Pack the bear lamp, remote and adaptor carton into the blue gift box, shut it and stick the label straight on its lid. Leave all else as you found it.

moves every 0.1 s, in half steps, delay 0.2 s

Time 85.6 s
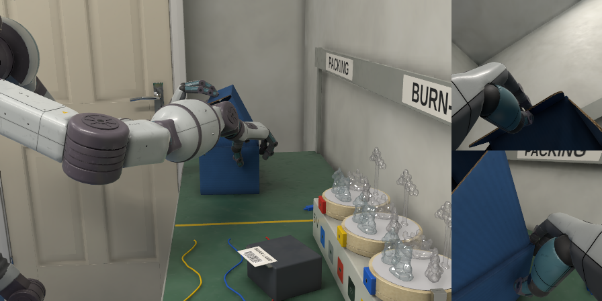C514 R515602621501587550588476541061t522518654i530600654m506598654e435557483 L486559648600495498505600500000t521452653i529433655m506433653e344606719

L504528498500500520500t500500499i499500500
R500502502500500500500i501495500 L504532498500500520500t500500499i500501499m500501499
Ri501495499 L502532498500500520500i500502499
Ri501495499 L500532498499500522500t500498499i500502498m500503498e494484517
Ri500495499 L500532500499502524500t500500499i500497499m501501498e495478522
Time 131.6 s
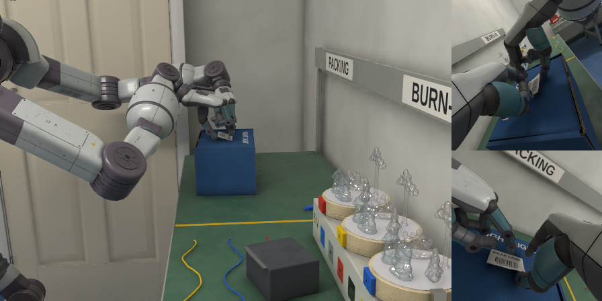C514 R492588646531595503593471479021t522529653i522586655m509554592e430588545 L496596673509595470472531591000t544404617i540364650m507450581e380566733

Rt496497500 L500518500
L502516500
L502520500
L502522498
L500520498
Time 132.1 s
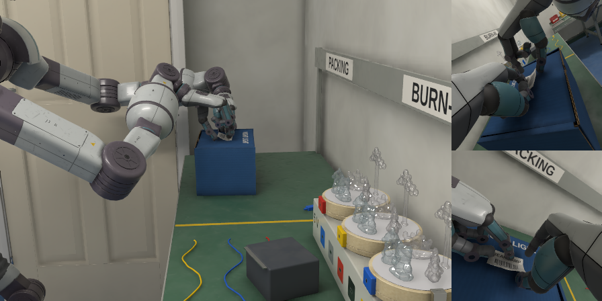C514 R492588646531595503593470479021t522529653i522586655m509554592e429588545 L496599673509595469472532590000t544404617i540361648m507450581e379568733

Rt496496500 Li500505502
hold
Li500506503
Rt495496500 Li500507503
Li499508503
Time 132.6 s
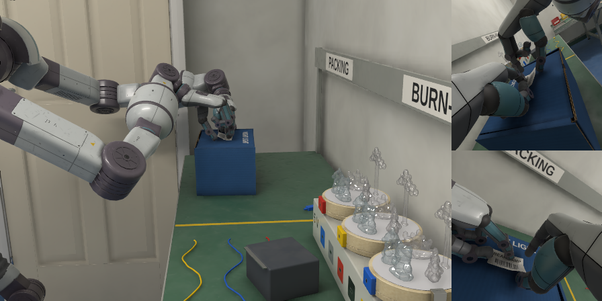C514 R492588646531595503593470479021t522529653i522586655m509554592e429588545 L496599673510594467472534590000t544404617i541360648m507450581e379569732

Rt495495501 Li499509504
Li499509504
L502512496i499510504
Rt495495500 L502500498i499509503
L502486502i499509503
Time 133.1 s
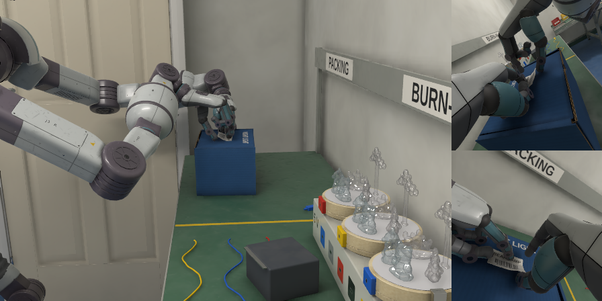C514 R492588646531595503593470479021t522529653i522586655m509554592e429588545 L496599673510594467472534590000t544404617i540361649m507450581e379569732

L502484520i499509503
L502492536
L500506532
L500518518
L501524506i500501500
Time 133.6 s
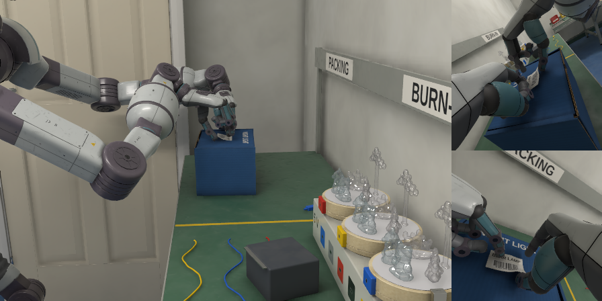C514 R492588646531595503593470479021t521528653i522586655m509554592e429588545 L496597679509595470472532591000t544404617i540368651m507450581e379567733

L502528502i500501500e498500500
Li500502501
R502508500498498500500 L502518498
L502504496
Rt498495501 L500490496i499506503
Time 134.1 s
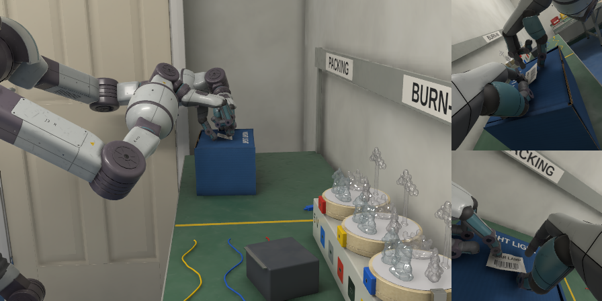C514 R492588647531595503593470479021t520528653i522586655m509554592e429587545 L496599680510594468472534590000t544404617i541362649m507450581e378567733

L488482497i499506502
L478482497
Rt498496500 L480494500i500499499
L490510501i500496499
Rt499496500 L500520502i500496499
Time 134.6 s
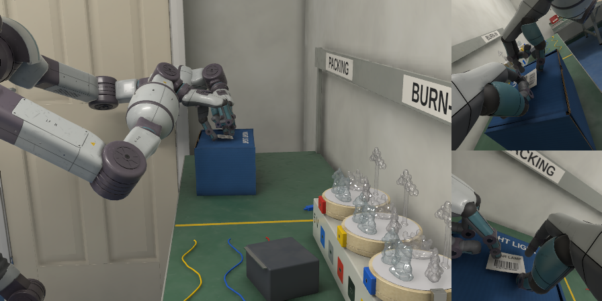C514 R492588646531595503593471479022t520528653i522586655m509554592e429587545 L493596679509595470472531591000t544404617i540368651m507450581e376565736

L504522500
L502522500
L500524500i500501500
hold
Rt500496501 L502514496
